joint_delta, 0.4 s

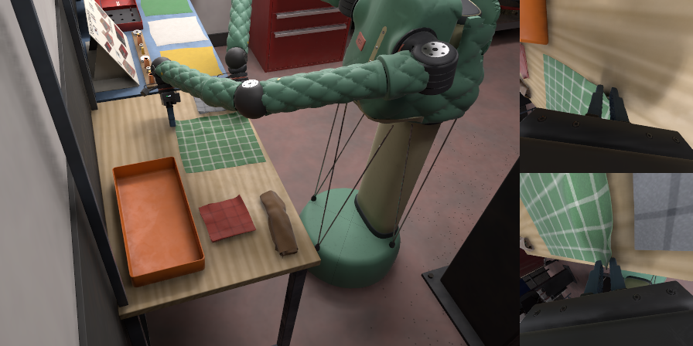R joints 91 65 -123 130 -91 34 55, 527 -198 872, 0 58 -81, 0 -81 -58, 13. L joints 79 -9 -102 57 73 -108 -112, 815 -197 871, 0 58 -82, 0 -82 -58, 13. Torso joints 734. Base. Camera 967 1176 2011, -25 -65 -72, -95 31 5

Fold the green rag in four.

R501510501499507505486500 L499491501488499499497500 B500500500
